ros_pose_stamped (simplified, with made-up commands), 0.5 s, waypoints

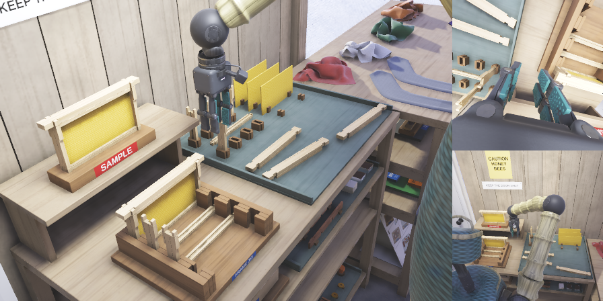R 712 -40 1066, 0 1 -100, -1 100 1, 36. Base. Camera 83 707 1614, 53 -65 -55, -80 -60 -5
pose: {position: {x: 0.7123, y: -0.0399, z: 1.0665}, orientation: {x: 0.006, y: -1.000, z: -0.006, w: 0.002}}
gripper: {position: 0.0357}
base: {forward: 0.0000, left: 0.0000, turn_left: 0.000}

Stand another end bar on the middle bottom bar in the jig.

pose: {position: {x: 0.8069, y: -0.2138, z: 1.0711}, orientation: {x: 0.006, y: -1.000, z: -0.002, w: 0.002}}
base: {forward: -0.0001, left: 0.0000, turn_left: 0.000}
